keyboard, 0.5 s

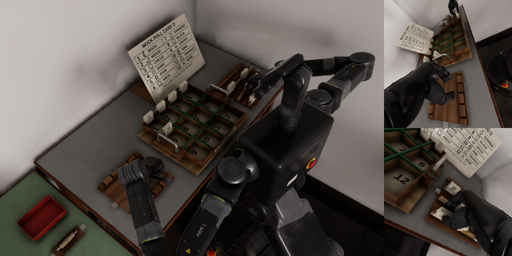R 308 1084 1113, 0 100 0, -80 0 60, 10, tips 15 34 124, 24 59 125, 6 60 125, -10 40 59, -21 39 53. L -124 984 578, 0 100 0, -28 0 -96, 30, tips 15 -25 124, 24 -70 125, 7 -69 125, -10 -41 66, -22 -39 60. Base. Camera 1150, 0 77 64, 100 -1 0

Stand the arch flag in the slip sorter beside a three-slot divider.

R> a48 r89 s21 x10 ring 0 1 -1 little 0 1 -1
